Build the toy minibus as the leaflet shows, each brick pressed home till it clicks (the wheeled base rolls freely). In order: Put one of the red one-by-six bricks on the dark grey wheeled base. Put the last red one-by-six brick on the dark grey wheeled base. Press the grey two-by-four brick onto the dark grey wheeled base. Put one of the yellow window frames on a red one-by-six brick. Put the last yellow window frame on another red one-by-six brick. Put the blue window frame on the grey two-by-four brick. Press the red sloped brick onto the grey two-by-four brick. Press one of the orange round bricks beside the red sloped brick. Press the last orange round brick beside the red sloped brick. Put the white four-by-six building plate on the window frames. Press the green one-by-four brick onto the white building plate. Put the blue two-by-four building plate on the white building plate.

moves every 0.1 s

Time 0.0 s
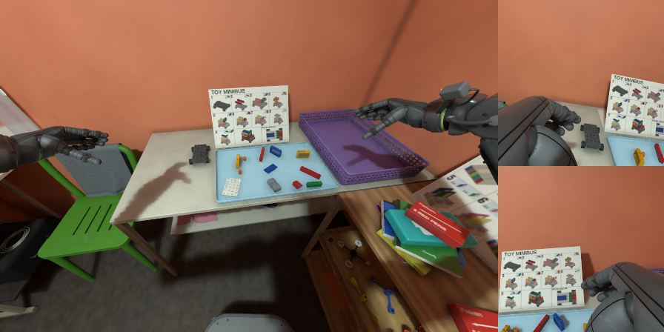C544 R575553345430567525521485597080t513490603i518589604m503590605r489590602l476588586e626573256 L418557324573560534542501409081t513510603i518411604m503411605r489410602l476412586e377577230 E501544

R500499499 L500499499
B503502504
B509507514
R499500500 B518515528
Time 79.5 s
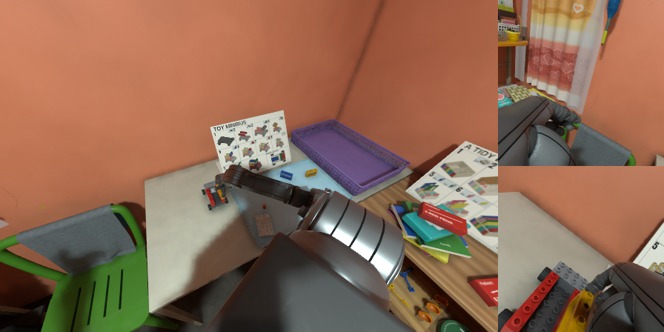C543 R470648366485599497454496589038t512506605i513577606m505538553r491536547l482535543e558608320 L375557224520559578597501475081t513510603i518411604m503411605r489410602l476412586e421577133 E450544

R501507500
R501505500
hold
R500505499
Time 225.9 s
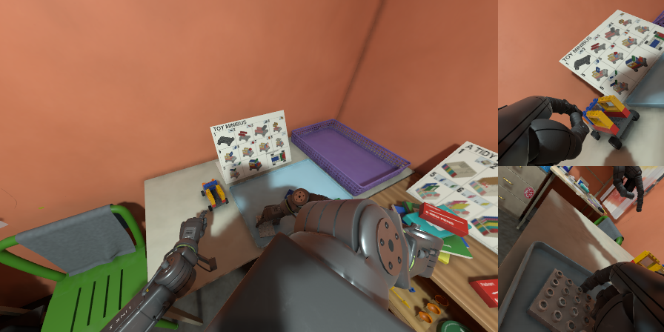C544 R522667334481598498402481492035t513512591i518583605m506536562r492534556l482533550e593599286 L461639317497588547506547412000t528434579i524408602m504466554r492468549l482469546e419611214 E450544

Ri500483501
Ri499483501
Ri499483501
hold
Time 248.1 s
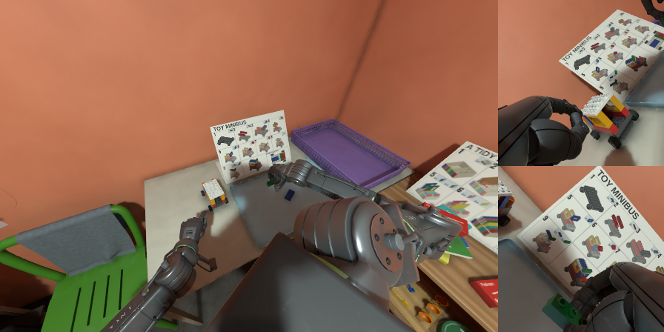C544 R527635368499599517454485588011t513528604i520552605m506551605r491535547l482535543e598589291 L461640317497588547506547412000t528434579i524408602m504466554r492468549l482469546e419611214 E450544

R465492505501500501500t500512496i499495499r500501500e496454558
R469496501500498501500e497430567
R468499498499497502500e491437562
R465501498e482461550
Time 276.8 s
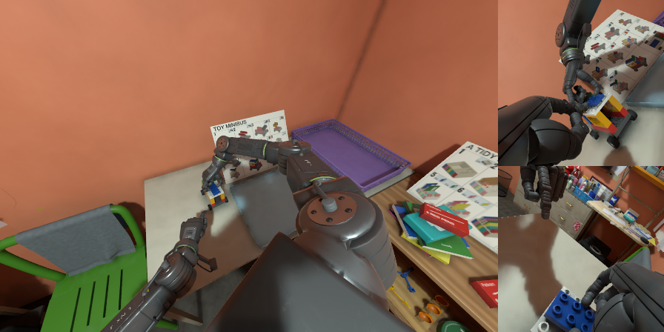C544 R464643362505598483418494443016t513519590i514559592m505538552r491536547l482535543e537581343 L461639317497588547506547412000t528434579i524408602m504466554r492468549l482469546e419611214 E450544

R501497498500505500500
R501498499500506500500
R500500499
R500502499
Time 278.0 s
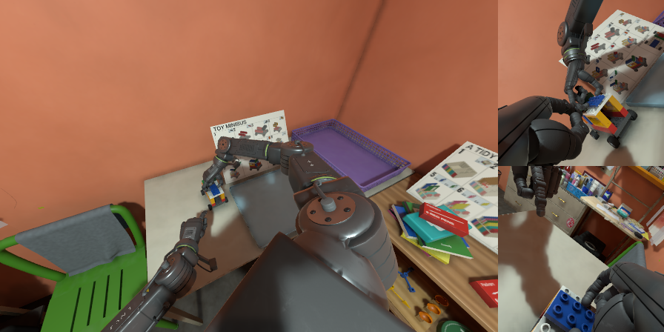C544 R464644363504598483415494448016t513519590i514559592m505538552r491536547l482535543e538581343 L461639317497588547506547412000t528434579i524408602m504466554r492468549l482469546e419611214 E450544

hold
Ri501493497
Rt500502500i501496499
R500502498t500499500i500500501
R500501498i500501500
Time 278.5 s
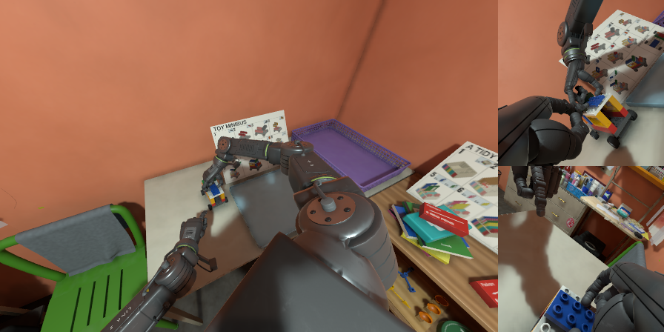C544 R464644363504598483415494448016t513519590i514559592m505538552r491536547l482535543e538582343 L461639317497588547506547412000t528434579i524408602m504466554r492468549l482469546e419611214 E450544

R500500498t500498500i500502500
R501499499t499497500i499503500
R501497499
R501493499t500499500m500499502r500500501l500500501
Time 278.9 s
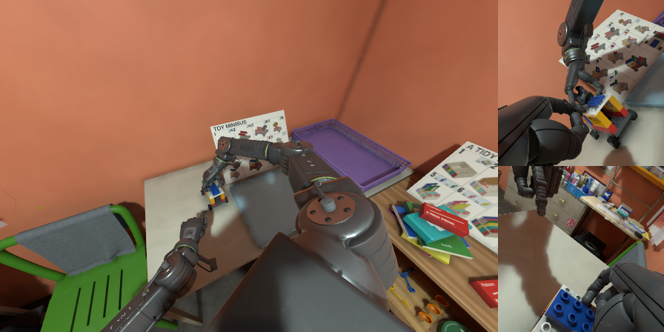C544 R465644362504598483415494448020t513516590i514561592m505538552r491536547l482535543e538582342 L461639317497588547506547412000t528434579i524408602m504466554r492468549l482469546e419611214 E450544

R500489498m500500505r500499503l500498502
R500490498m500500506l501497503
Ri500500499m500500505r500498505l500499503
Rm500500505r500500504l501500502
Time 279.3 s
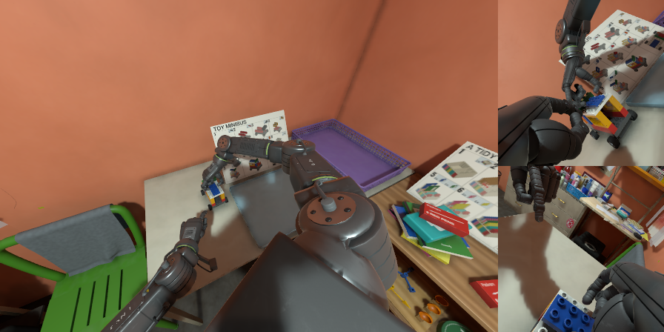C544 R464641362504598483415494448020t513516590i514562592m505537558r491535550l482533546e539581343 L461639317497588547506547412000t528434579i524408602m504466554r492468549l482469546e419611214 E450544

Rm500499504r500500503l500500502
Rr500500502
Rr500500502l500500501
Rt501503500i500498500r500499503l501500503
R500498499t501508500i500495500
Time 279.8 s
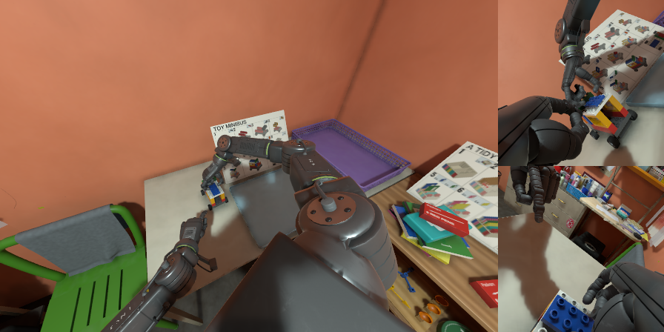C544 R464641362504598483415494448019t513517590i514562591m505536562r491534554l482533548e539580343 L461639317497588547506547412000t528434579i524408602m504466554r492468549l482469546e419611214 E450544

Rt501510500
R500498499502500501500t501503500i501495500
R500498498504500501500i500495500
R500499497505500502500t500499500
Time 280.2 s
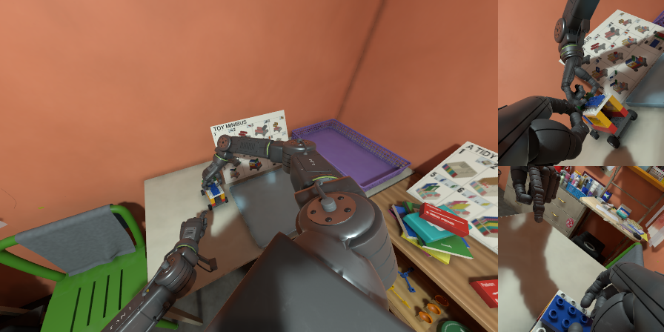C544 R464641362503599484415495448010t515523590i514556591m505536562r491534556l482533550e540580343 L461639317497588547506547412000t528434579i524408602m504466554r492468549l482469546e419611214 E450544

R500499497506500502500t500501500i500497500
R500499497506500502500t500503500
R500499497506501502500t500501499i500498499r500500499
R500500497506501502500t500507497i501493497m500500499r500500498l500500498
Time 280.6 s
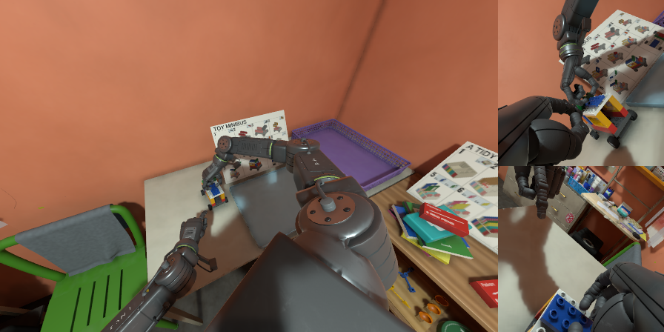C544 R464641362501600491415496448007t515525590i515553591m505536562r491534556l482533550e543579343 L461639317497588547506547412000t528434579i524408602m504466554r492468549l482469546e419611214 E450544

R500500497506501502500t500500499i500499500m500500501r500500499l500500499
R500500497506500502500t501505498i501495498m500500499r500500499l500500499
R500500498506500502500t500498502i499503502m500501501r500500501l500500501
R500502498504500502500t500499502
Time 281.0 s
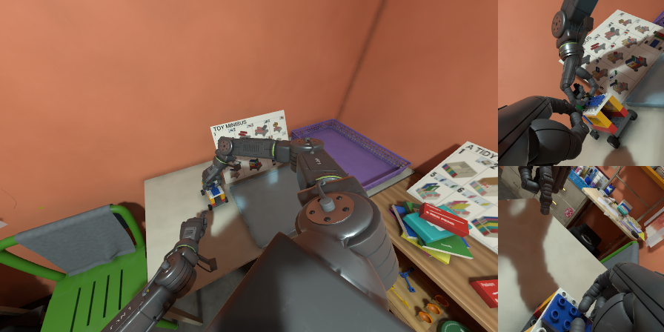C544 R464641362499600497414498448002t515528589i515549590m505536561r492533555l482533549e545579343 L461639317497588547506547412000t528434579i524408602m504466554r492468549l482469546e419611214 E450544

R500505498
R500507499
R500507499
R500509499
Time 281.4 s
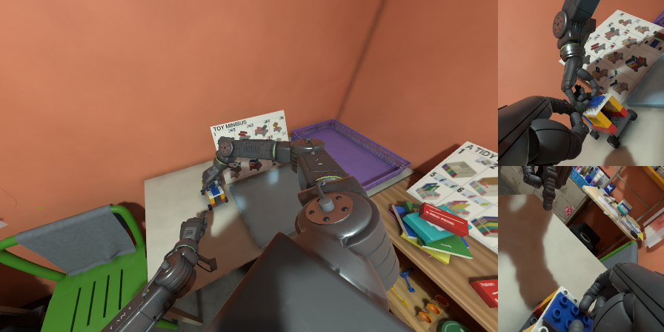C544 R464642362498600499414498448005t515527590i515552591m505537562r492533556l482533550e546579343 L461639317497588547506547412000t528434579i524408602m504466554r492468549l482469546e419611214 E450544

R501511499
R501513499
R501514498
R501514498i500501502
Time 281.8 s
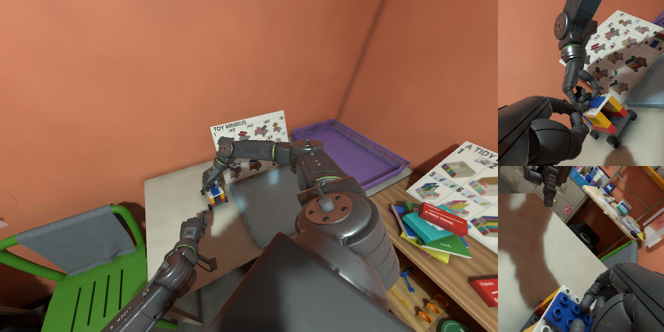C544 R463643363497600499414497448005t515527588i515551590m505537562r492533556l482533550e545580343 L461639317497588547506547412000t528434579i524408602m504466554r492468549l482469546e419611215 E450544

R500515498t500502501i500499501m500500499r500500499l500500499
R500516499t501505500i501496500m500500497r500500497l500500498
R501516499t501508499i501493499l501500498
R501516499t501508499m500500497l501501498
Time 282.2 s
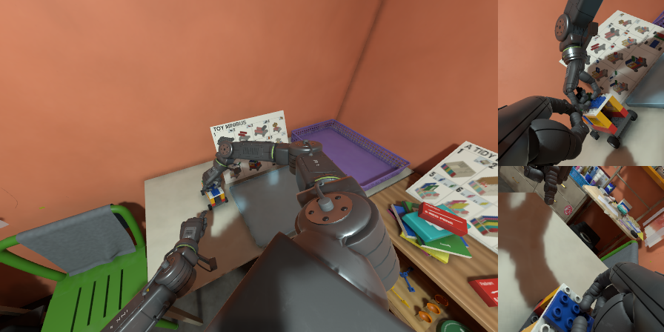C543 R463644363497600499414497448001t515529586i516549588m505537561r492533554l482533549e544581343 L461639318497588547506547412000t528434579i524408602m504466554r492468549l482469546e419611215 E450544

R502514499t501504501i500496501m500500497r500500498l501501498
R503508500t500501502i499499504r500500498
R504504500t500499504i499501505m500500497r500500498l500500498
R503500500t500497504i499503505r500500498l500500498e502495501
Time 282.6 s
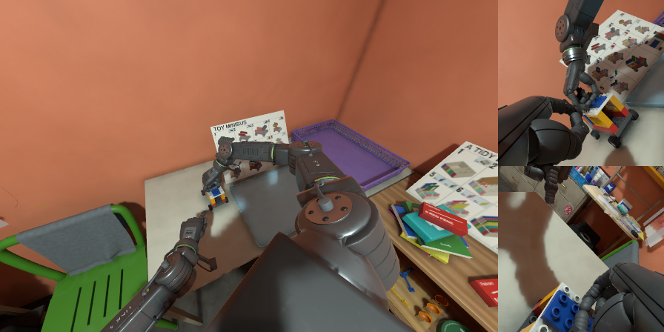C543 R463645363498600499414497449000t515535585i517546585m505537557r492533551l482534546e544581343 L461639318497588547506547412000t528434579i524408602m504466554r492468549l482469546e419611215 E450544

R503497500t500495504i499504505m500500498r500500498
R503495500r500501498
R503493499t499495502i499504504r500501500
R502492498m500500502r500501501l500500501
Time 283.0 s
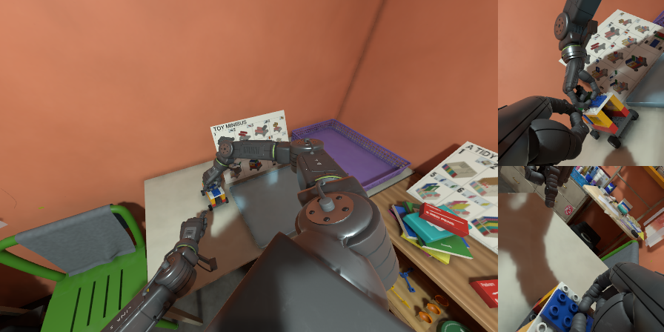C544 R464644362498600499414498448000t515532588i516548589m505537555r492534549l482534545e545579342 L461639317497588546506547412000t528434579i524408602m504466554r492468549l482469546e419611214 E450544

R501491498i499503502m500500503r500501502l500500502
R500492498t500497501i500503501m500500505r500500503l500499502
R500494499i500502501m500500505r500500502l501498503
R500496499t500498501m500500502r500500502
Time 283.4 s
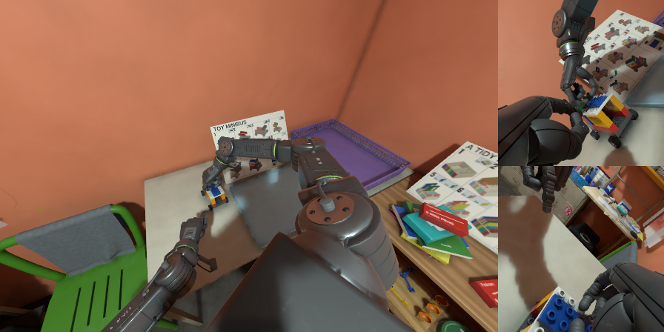C544 R464641362498600499414498448004t515528590i515552592m505537560r492534552l482533547e546578343 L461639317497588547506547412000t528434579i524408602m504466554r492468549l482469546e419611214 E450544

Rm500500503r500500502
Rl500500501
Rr500500502
hold
Rl500501501
Rt500497500i499503500
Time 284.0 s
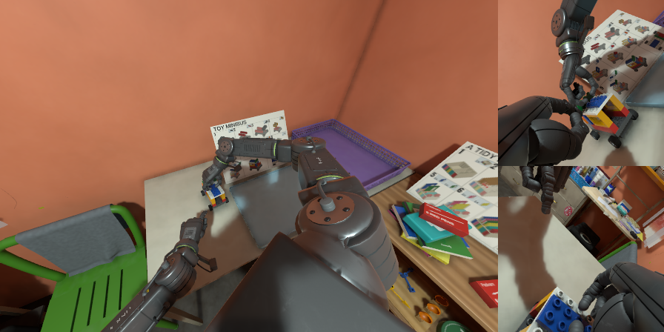C544 R464641362498600499414498448006t515526591i515553592m505537563r492534555l482532550e546578343 L461639317497588547506547412000t528434579i524408602m504466554r492468549l482469546e419611214 E450544

R500498498t499492501i498508499
R500496498t499487500i498513499
R500490499t498485502i498516502r500499500
R500483499t499484506i499514506
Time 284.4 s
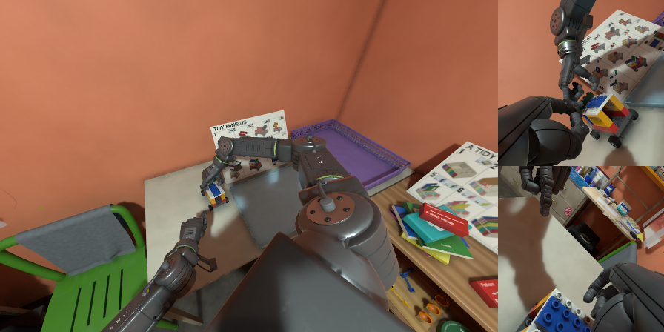C544 R464639362498600499414498448027t513513592i513567593m505537563r492534555l482533550e546578343 L461639317497588547506547412000t528434579i524408602m504466554r492468549l482469546e419611214 E450544

R501475498501500500500t499488506i499511506
R502467495i500506504
R509459487503500502500
R517454477506500504500
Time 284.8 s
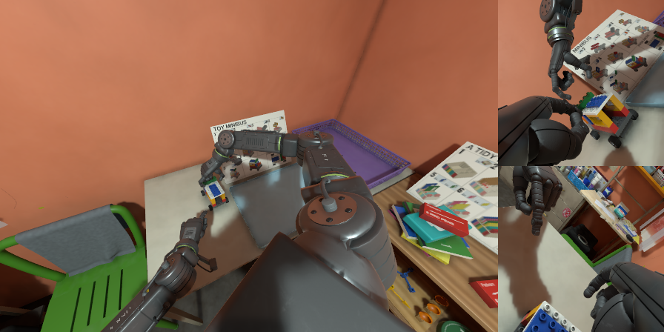C544 R465629360497600501414498448041t513503597i513576598m505537563r492533555l482533550e550574343 L461640317497588547506547412000t528434579i524408602m504466554r492468549l482469546e419611214 E450544

R527458465510500506500
R533465455512500508500
R535476452512500508500
R532484455510499508500
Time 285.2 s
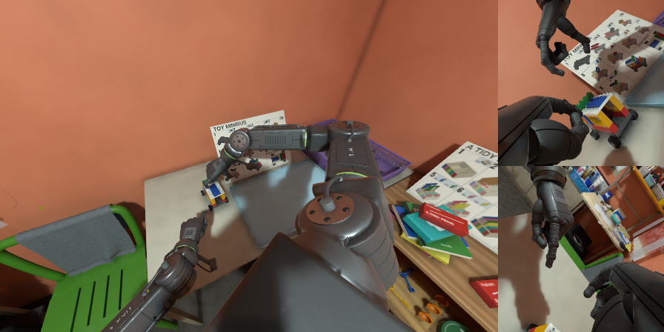C544 R475619348489598515414498449041t513503597i513576598m505537563r492533555l482533550e567564340 L461639317497588547505547412000t528434579i524408602m504466554r492468549l482469546e419611214 E450544

R525492463508499506500
R518496473506499505500
R511498483
hold
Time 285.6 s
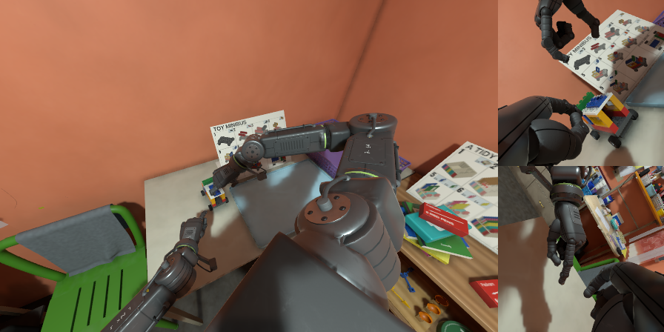C544 R480617341484596521415497448041t513503597i513576598m505537563r492533555l482533550e576557335 L461640317497588547506547412000t528434579i524408602m504466554r492468549l482469546e419611214 E450544

hold
R501499497
hold
hold
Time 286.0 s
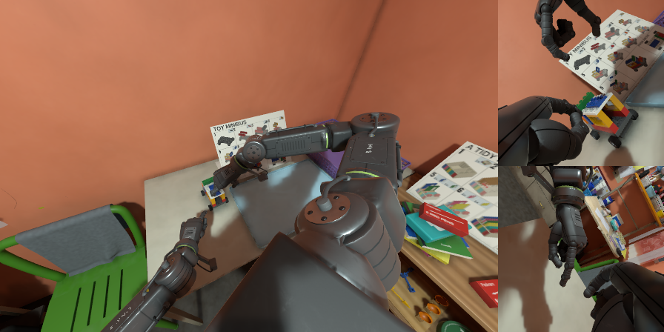C544 R481617340484596521415497448041t513503597i513576598m505537563r492533555l482533550e577556334 L461640317497588547506547412000t528434579i524408602m504466554r492468549l482469546e419611214 E450544

hold
hold
hold
hold
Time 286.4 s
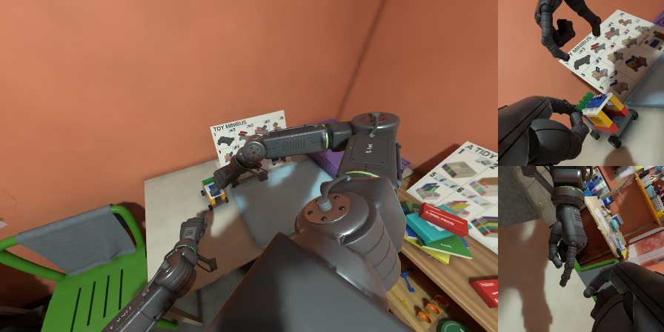C544 R481617340484596521415497448041t513503597i513576598m505537563r492533555l482533550e577556334 L461640317497588547506547412000t528434579i524408602m504466554r492468549l482469546e419611214 E450544

done
